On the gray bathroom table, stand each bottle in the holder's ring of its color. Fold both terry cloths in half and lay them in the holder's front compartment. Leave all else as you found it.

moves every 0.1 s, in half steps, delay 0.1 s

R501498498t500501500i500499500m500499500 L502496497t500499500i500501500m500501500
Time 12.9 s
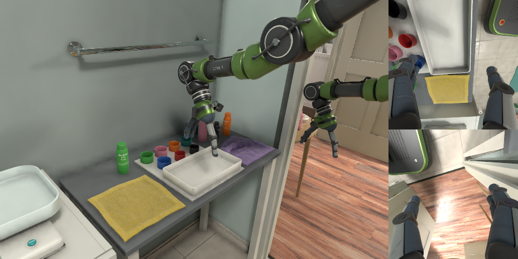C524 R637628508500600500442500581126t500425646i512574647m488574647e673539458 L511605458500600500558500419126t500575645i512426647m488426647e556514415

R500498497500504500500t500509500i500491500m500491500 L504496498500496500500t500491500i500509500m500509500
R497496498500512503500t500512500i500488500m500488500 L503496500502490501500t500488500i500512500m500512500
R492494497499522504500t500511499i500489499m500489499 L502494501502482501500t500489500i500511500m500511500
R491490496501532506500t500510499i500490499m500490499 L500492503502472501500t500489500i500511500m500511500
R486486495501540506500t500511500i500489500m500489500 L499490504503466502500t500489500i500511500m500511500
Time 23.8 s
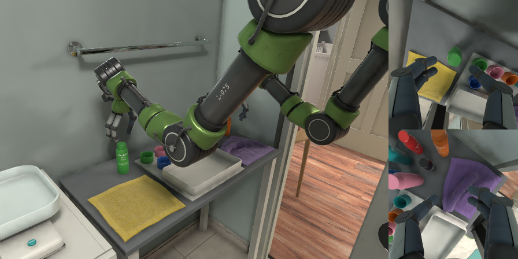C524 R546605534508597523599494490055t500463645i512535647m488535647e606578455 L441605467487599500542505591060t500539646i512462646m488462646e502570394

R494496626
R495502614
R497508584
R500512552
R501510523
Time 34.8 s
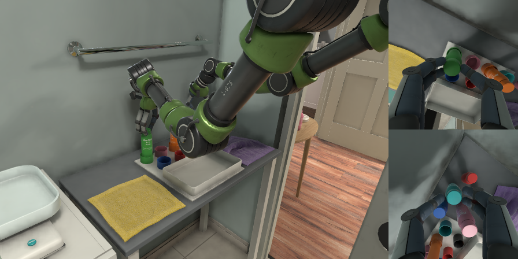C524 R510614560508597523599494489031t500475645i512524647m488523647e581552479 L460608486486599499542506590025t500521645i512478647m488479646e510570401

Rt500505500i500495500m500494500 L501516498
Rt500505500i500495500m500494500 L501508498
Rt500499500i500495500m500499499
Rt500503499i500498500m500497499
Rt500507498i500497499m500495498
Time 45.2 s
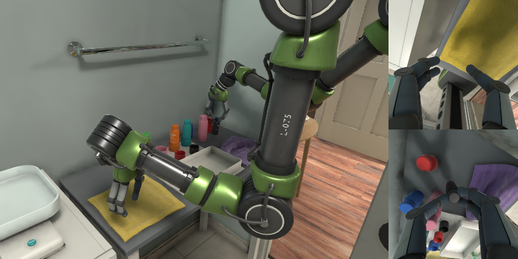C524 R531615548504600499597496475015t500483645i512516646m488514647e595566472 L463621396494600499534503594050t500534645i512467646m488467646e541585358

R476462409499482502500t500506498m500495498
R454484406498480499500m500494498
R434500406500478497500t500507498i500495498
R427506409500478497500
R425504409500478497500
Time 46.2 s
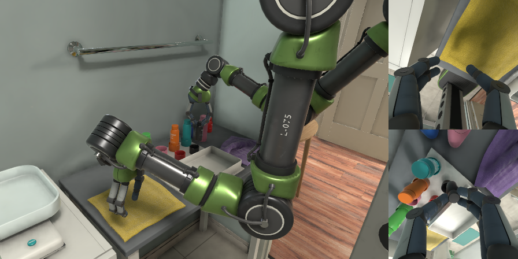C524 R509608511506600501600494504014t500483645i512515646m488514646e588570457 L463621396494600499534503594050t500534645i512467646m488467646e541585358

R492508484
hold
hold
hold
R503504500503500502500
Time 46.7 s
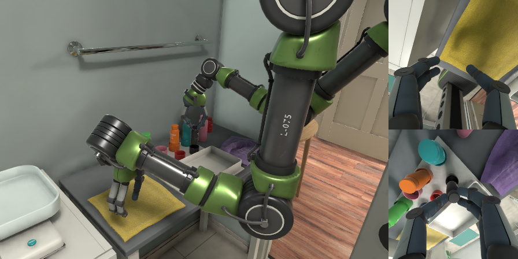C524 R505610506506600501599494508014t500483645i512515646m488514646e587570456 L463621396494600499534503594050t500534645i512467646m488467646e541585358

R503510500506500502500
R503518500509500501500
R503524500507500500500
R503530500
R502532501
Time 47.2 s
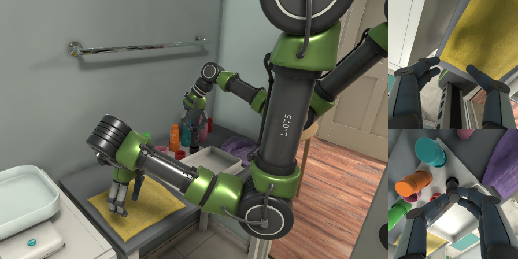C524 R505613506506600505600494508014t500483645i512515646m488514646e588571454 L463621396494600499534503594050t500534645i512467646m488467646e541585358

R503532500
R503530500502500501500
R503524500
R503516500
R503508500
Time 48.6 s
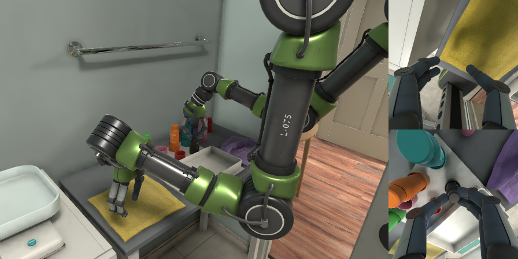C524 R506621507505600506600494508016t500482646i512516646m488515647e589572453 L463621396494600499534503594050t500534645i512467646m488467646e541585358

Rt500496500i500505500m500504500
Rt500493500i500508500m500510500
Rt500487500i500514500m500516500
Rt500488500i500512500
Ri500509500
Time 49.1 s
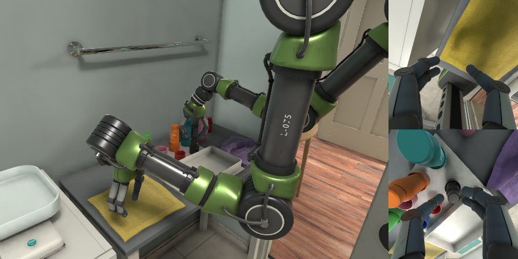C524 R506621507505600506600494508039t500471646i512527646m488527647e589572453 L463621396494600499534503594050t500534645i512467646m488467646e541585358

hold
hold
hold
R501490498
R503476500
R509454509
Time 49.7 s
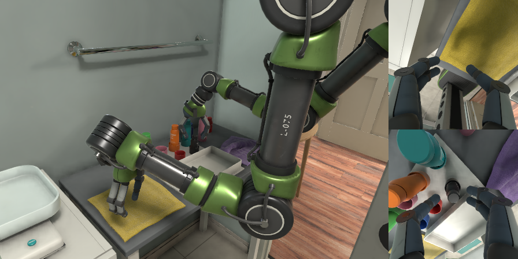C524 R506620507505600506600494508050t500466646i512533646m488533647e589572453 L463621396494600499534503594050t500534645i512467646m488467646e541585358

R519434526502500501500
R533426550505500503500
R546432577508500506500
R548448601510500507500
R538464618511502505500
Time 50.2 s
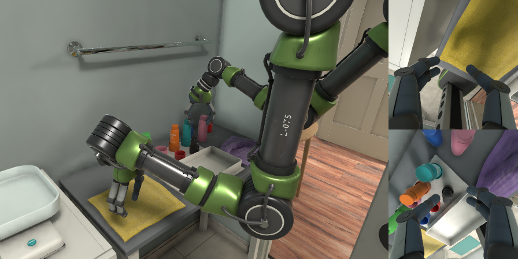C524 R511607516503600509600496507050t500466646i512533646m488533647e590572456 L463621396494600499534503594050t500534645i512467646m488467646e541585358

R523480627510502503500
R513498630512502501500
R511512629512500501500
R518526626513500499500
R528536619511500498500
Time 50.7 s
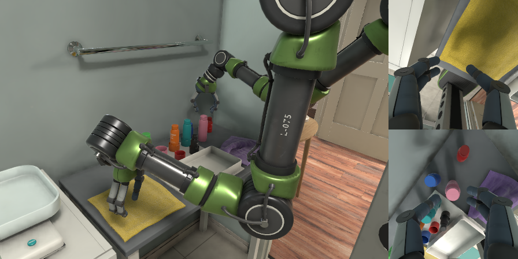C524 R516605545501599517600497506050t500466646i512533646m488533647e589564470 L463621396494600499534503594050t500534645i512467646m488467646e541585358

R538544606511498498500
R537544583511498498500
R528540554
R517528527
R507514510503500500500
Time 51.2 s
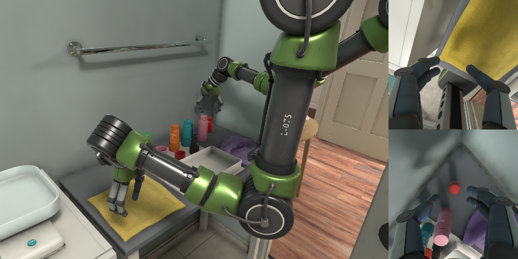C524 R523615565503597524600495507050t500466646i512533646m488533647e588555481 L463621396494600499534503594050t500534645i512467646m488467646e541585358

hold
R501498498
hold
hold
R501510498t500505500i500495500m500495500
R501522498
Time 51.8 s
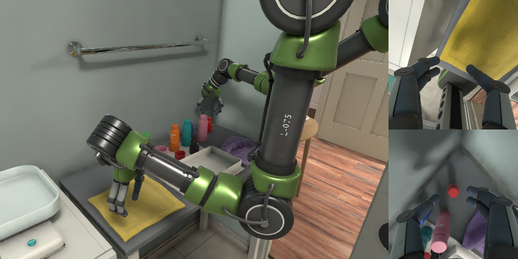C524 R523616566503597525600495507050t500466646i512533646m488533647e588555482 L463621396494600499534503594050t500534645i512467646m488467646e541585358

R501536498t500505500m500495500
R501540498t500505500i500495500m500495500
R501534498t500505500m500495500
R502522497t500505500i500496500m500495500
R502510497t500505500i500496500m500495500
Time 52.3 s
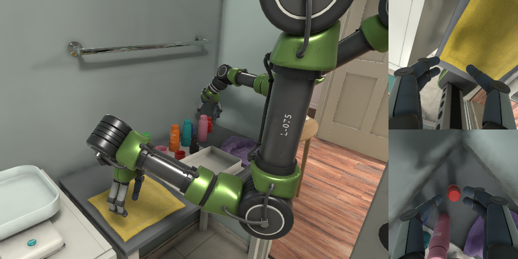C524 R523623566503597524600495507035t500473646i512526646m488525647e588554483 L463621396494600499534503594050t500534645i512467646m488467646e541585358

R502504497t500505500i500496500m500495500
Rt500505500i500496500m500495500
Rt500505500i500496500m500495500
Rt500505500i500496500m500495500
Rt500505500i500496500m500495500
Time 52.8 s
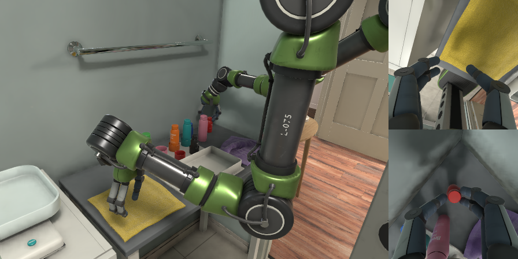C524 R523625565503597525600495507021t500481646i512521646m488518647e588553483 L463621396494600499534503594050t500534645i512467646m488467646e541585358

Rt500501500i500501500m500495500
R501496498t500503498i500499499m500498499
R501484498t500506497i500496498m500497498
R498468496t500508497i500494499m500495498
R485444487500500503500t500506498i500496499m500495498
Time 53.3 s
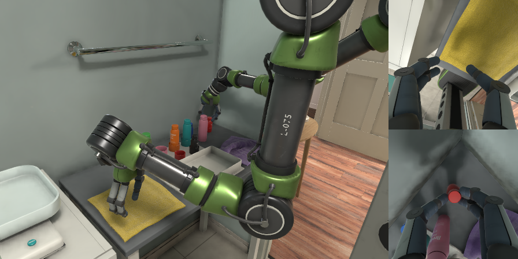C524 R523623565503597525600495507017t500484645i512519646m488516647e588554483 L463621396494600499534503594050t500534645i512467646m488467646e541585358

R469426475502500504500
R449418461504500505500i500495499
R438420449504498505500t500506498m500495498
R431424438504498505500t500507498i500494498m500494498
R434426431
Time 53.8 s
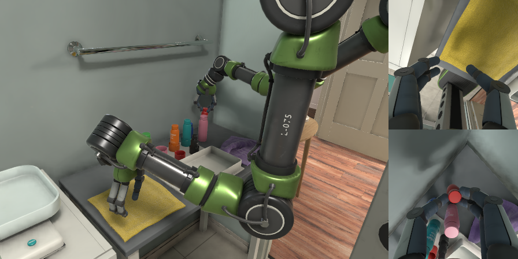C524 R515610560500597526600498507016t500484645i512519646m488516646e586557478 L463621396494600499534503594050t500534645i512467646m488467646e541585358

R445428422
R458430414t500508497m500494498
R476432407
R488436400498502496500
R498450393496502495500
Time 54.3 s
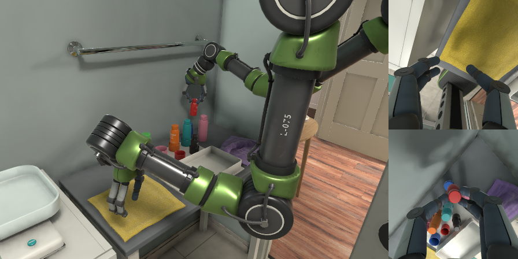C524 R503594543499596527600499508016t500484645i512519646m488515646e582560470 L463621396494600499534503594050t500534645i512467646m488467646e541585358

R501464388495502494500
R500490387495500494500
R492510387495500494500
R483534392496500495500
R476550397496500495500
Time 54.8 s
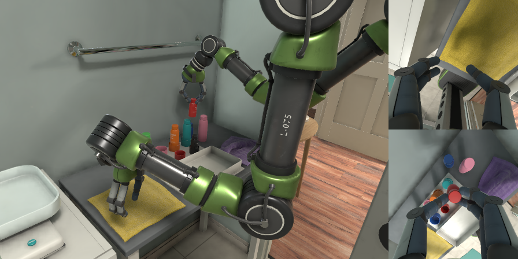C524 R502588518503597525600495507016t500484645i512519646m488515646e582566458 L463621396494600499534503594050t500534645i512467646m488467646e541585358

R471564406
R467572412
R469576424
R470570435
R479558453
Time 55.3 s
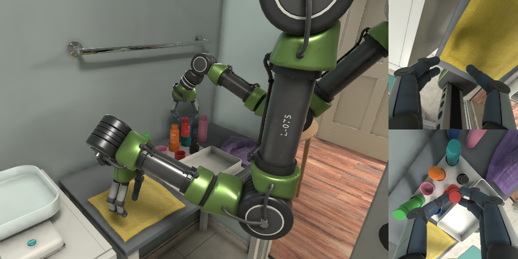C524 R495602498505597523599493507016t500484645i512519646m488515646e583571448 L463621396494600499534503594050t500534645i512467646m488467646e541585358

R486542471
R497522488
hold
R503500500
hold
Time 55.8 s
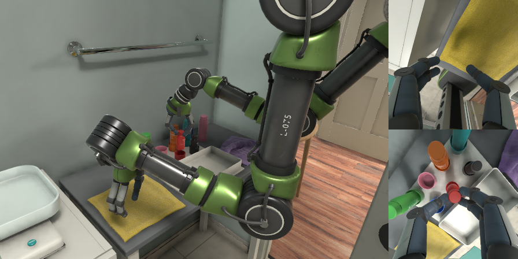C524 R491611491505597523599493507016t500484645i512519646m488515646e583572445 L463621396494600499534503594050t500534645i512467646m488467646e541585358

hold
R503498500
hold
hold
R504498501
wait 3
R501504498
R500510497501500498500
R500520497t500507498i500493498m500493498
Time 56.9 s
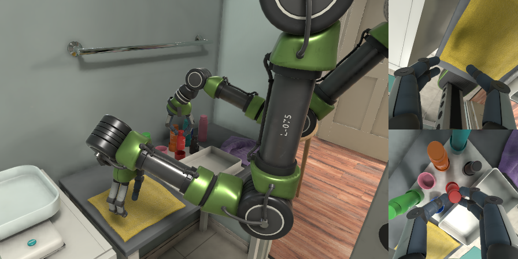C524 R491611491505597523600493507016t500484645i512519646m488515646e584572445 L463621396494600499534503594050t500534645i512467646m488467646e541585358

R501526496
R502530497
R501534498502500501500
R503532500
R503530500
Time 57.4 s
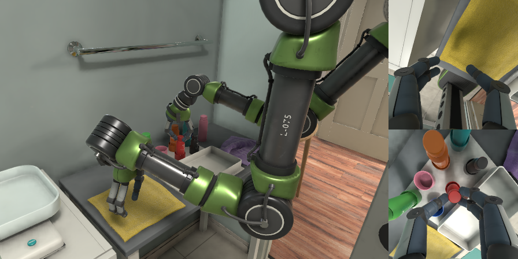C524 R491617491506597524599492507016t500484645i512519646m488515646e584572444 L463621396494600499534503594050t500534645i512467646m488467646e541585358

R503524500
R500518500
hold
hold
R503498500
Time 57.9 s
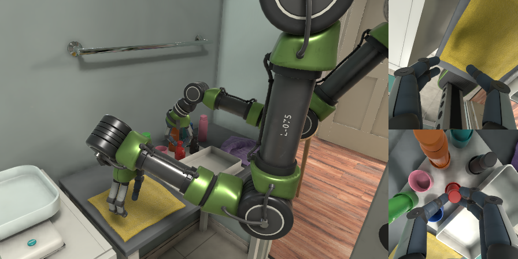C524 R491623491506597524599492507016t500484645i512519646m488515646e584573444 L463621396494600499534503594050t500534645i512467646m488467646e541585358

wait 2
Rt500504499i500497499m500497499
Rt500499500i500499500m500499500
Rt500499500i500502500m500502500
Rt500497500i500503500m500503500
Rt500497500i500504500m500504500
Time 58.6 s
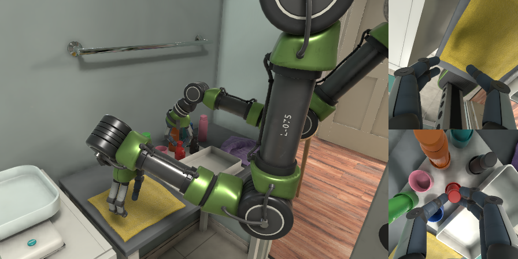C524 R491623491506597524599492507018t500482646i512520646m488516647e584573444 L463621396494600499534503594050t500534645i512467646m488467646e541585358

Rt500491500i500508500m500509500
Rt500484500i500515500m500516500
Rt500482500i500516500m500518500
Ri500510500
Ri500504500
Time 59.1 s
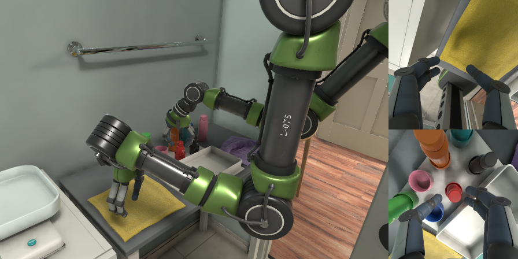C524 R491623491506597524599492507048t500467646i512534647m488531647e584573444 L463621396494600499534503594050t500534645i512467646m488467646e541585358

hold
hold
R503492500
R503478500
R508460506
R514442518497500500500
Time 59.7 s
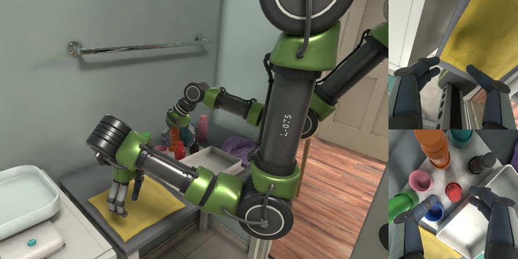C524 R491621491506597524599492507060t500461646i512538647m488538647e584573444 L463621396494600499534503594050t500534645i512467646m488467646e541585358

R531436539494500501500
R545438564490500500500
R554446586488500499500
R553452602487500501500
R545458609486500502500
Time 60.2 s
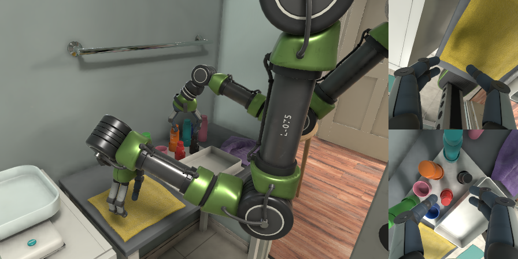C524 R498609501505598520599493507060t500461646i512538647m488538647e586572449 L463621396494600499534503594050t500534645i512467646m488467646e541585358

R535464613484498501500
R534472615484498501500
R540480617486500500500
R548492608486502500500
R551500598487502498500
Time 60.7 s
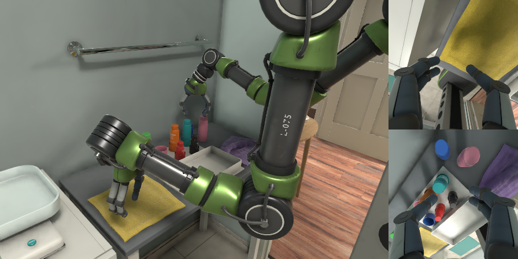C524 R506602525504600508599495509060t500461646i512538647m488538647e584564465 L463621396494600499534503594050t500534645i512467646m488467646e541585358

R545508574488502499500
R533512550
R519512526497500500500
hold
R503502500
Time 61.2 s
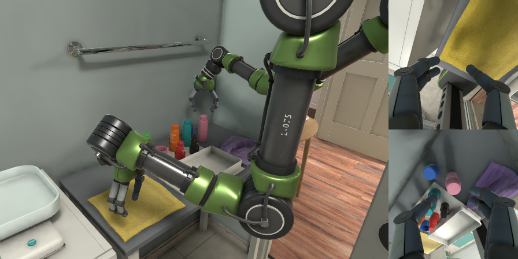C524 R515604541505600500600495508060t500461646i512538647m488538647e585558476 L463621396494600499534503594050t500534645i512467646m488467646e541585358

hold
hold
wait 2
R501500498
hold
hold
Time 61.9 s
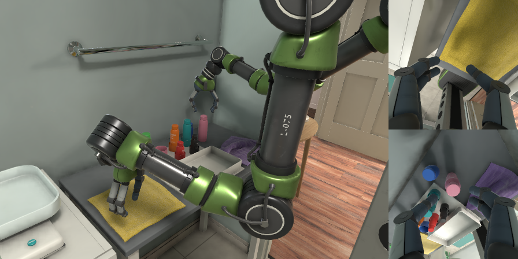C524 R515604541505600500600495508060t500461646i512538647m488538647e585558476 L463621396494600499534503594050t500534645i512467646m488467646e541585358

hold
R501508498t500504500i500496500m500496500
R501522498t500505500i500495500m500495500
R501534498t500505500i500495500m500495500
R501540498t500505500i500495500m500495500
R503534500t500505500i500495500m500495500
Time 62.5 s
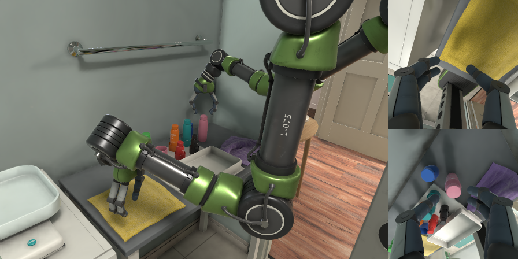C524 R515608541505600500600495508051t500465646i512534647m488534647e585558476 L463621396494600499534503594050t500534645i512467646m488467646e541585358

R503524500t500505500i500495500m500495500
R503512500t500505500i500495500m500495500
Rt500505500i500495500m500495500
Rt500506500i500495500m500495500
R501498498t500506500i500495500m500495500
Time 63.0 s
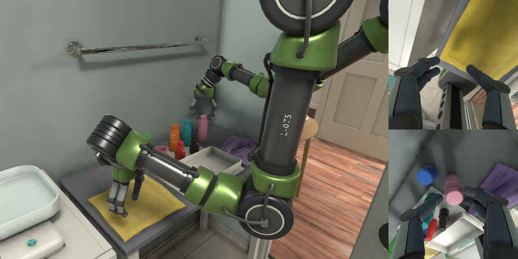C524 R515613541505600500600495508037t500472646i512527647m488527647e585558476 L463621396494600499534503594050t500534645i512467646m488467646e541585358

Rt500505500i500495500m500495500
Rt500506500i500495500m500495500
Rt500501500i500499500m500495500
R501496498t500503499i500498499m500498499
R501484498t500506497i500495498m500496498
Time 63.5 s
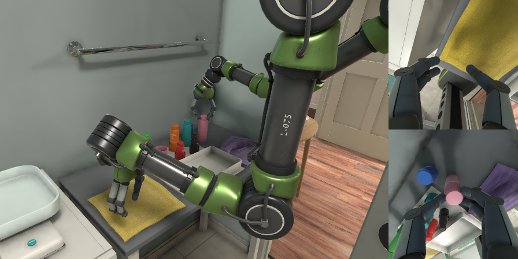C524 R515613541505600500600495508026t500478646i512522647m488521647e585558476 L463621396494600499534503594050t500534645i512467646m488467646e541585358

R501466496t500510497i500493498m500494498
R499440484500500497500t500509497
R493420468497500493500i500493498
R487410446497500488500m500493498
R481412430495500487500
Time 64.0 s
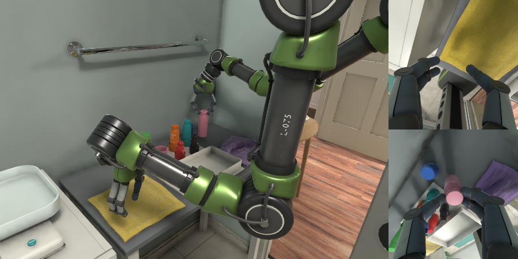C524 R514605539506600500599494508025t500479645i512522647m488521647e584558475 L463621396494600499534503594050t500534645i512467646m488467646e541585358

R473420417495500487500
R465428411494500488500
R456440407493500493500
R446450407492500497500
R437464409492502501500
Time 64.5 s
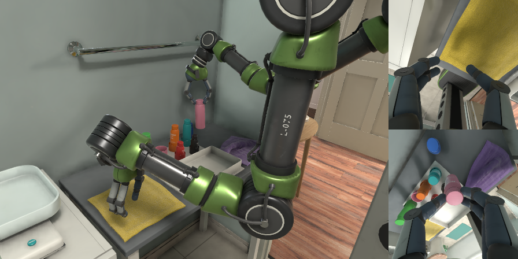C524 R507588521515599496599485509025t500479645i512522647m488521647e578557470 L463621396494600499534503594050t500534645i512467646m488467646e541585358

R428474412494502505500
R420492419494502508500
R413510428497500510500
R409532445503500510500
R409548462507500510500
